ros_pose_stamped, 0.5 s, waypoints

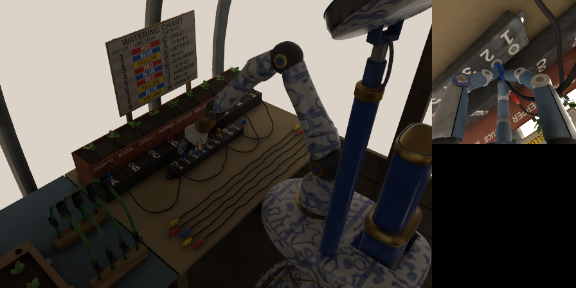R 592 118 78, 48 22 -85, 77 36 53, 9, tips 0 -18 146, 10 4 144, -8 3 143. Base. Camera -322 887 1037, 55 -57 -62, -73 -68 -1
pose: {position: {x: 0.5918, y: 0.1176, z: 0.0777}, orientation: {x: 0.514, y: 0.812, z: 0.231, w: 0.150}}
gripper: {position: 0.0088}
thumb: {thumb_x: 0.0000, thumb_y: -0.0179, thumb_z: 0.1464}
index: {index_x: 0.0096, index_y: 0.0036, index_z: 0.1435}
middle: {middle_x: -0.0084, middle_y: 0.0033, middle_z: 0.1431}
base: {forward: 0.0000, left: 0.0000, turn_left: 0.000}

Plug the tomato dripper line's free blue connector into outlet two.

pose: {position: {x: 0.5925, y: 0.1176, z: 0.0544}, orientation: {x: 0.515, y: 0.812, z: 0.230, w: 0.149}}
gripper: {position: 0.0000}
thumb: {thumb_x: 0.0000, thumb_y: -0.0177, thumb_z: 0.1466}
index: {index_x: 0.0010, index_y: 0.0009, index_z: 0.1393}
middle: {middle_x: -0.0019, middle_y: 0.0023, middle_z: 0.1407}
base: {forward: 0.0002, left: 0.0000, turn_left: 0.000}
